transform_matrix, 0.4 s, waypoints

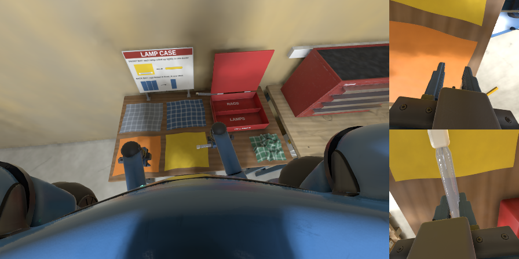R 374 -155 63, 0 0 -100, 100 3 0, 20. L 300 250 93, 0 0 -100, -100 0 0, 34. Base. Head -6 63. Camera 93 -7 859, 45 -5 -89, -10 -99 0
right matrix: -0.029 1.000 0.002 0.374 1.000 0.029 -0.002 -0.155 -0.002 0.001 -1.000 0.063; gripper: 0.020
left matrix: 0.001 -1.000 0.004 0.300 -1.000 -0.001 0.001 0.250 -0.001 -0.004 -1.000 0.093; gripper: 0.034
base: 0.000 0.000 0.000
head: -0.102 1.098

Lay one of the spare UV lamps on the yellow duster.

right matrix: 0.005 1.000 0.000 0.341 1.000 -0.005 0.003 -0.014 0.003 0.000 -1.000 0.052; gripper: 0.017
left matrix: 0.001 -1.000 0.004 0.300 -1.000 -0.001 0.000 0.250 0.000 -0.004 -1.000 0.093
